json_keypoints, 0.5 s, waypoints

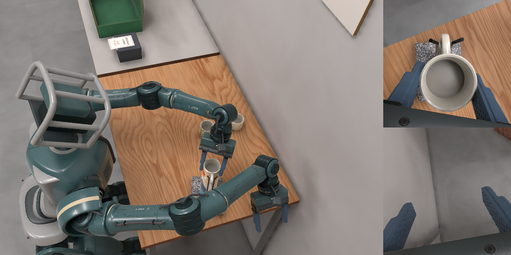R 594 -385 151, 1 -56 -83, -100 -3 1, 86. L 465 -162 197, -27 -36 -89, -81 59 0, 57. Base. Camera 125 -753 1317, 24 55 -80, 94 -32 6
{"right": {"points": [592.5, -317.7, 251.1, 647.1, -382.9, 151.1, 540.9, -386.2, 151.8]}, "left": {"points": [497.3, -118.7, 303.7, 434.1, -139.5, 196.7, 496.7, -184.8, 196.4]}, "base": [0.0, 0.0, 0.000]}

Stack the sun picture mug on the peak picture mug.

{"left": {"points": [498.1, -117.3, 296.6, 439.0, -141.3, 189.6, 493.2, -180.5, 189.3]}}
